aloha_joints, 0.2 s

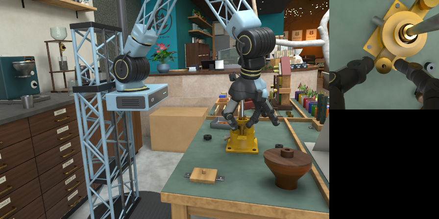R joints 22 33 -13 107 21 57 -78, 566 -260 107, -11 29 -95, 87 50 5, 33, tips 0 -29 175, 30 110 169, 0 27 178, -30 111 168. Torso joints 481. Camera 544 -1109 349, -28 94 -21, 96 27 -6
[0.387, 0.583, -0.227, 1.873, 0.359, 0.993, -1.364, 0.21, 0.000, -0.029, 0.175, 0.030, 0.110, 0.169, 0.000, 0.027, 0.178, -0.030, 0.111, 0.168, 0.481]

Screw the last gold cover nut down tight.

[0.368, 0.600, -0.192, 1.832, 0.214, 1.034, -1.611, 0.22, 0.000, -0.029, 0.175, 0.030, 0.119, 0.161, 0.000, 0.028, 0.178, -0.030, 0.120, 0.161, 0.480]
